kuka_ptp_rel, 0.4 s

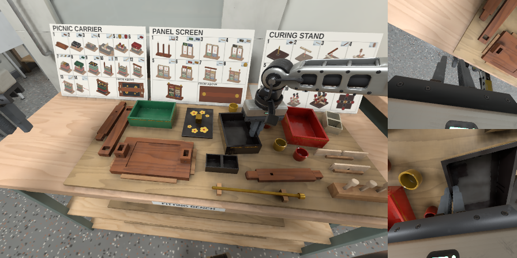R joints 94 55 -109 100 -90 74 52, 449 -279 50, 0 0 -100, 13 99 0, 5. L joints 102 64 -92 99 -83 98 -144, 439 330 193, -1 0 -100, 0 -100 0, 24. Torso joints 377. Base. Head -10 46. Camera 119 -14 451, 68 -12 -72, -17 -98 0

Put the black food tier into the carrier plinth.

R: PTP_REL {A1 3.76, A2 0.53, A3 2.33, A4 1.26, A5 2.74, A6 5.18, A7 -1.35}
R: GRIP(0.2)
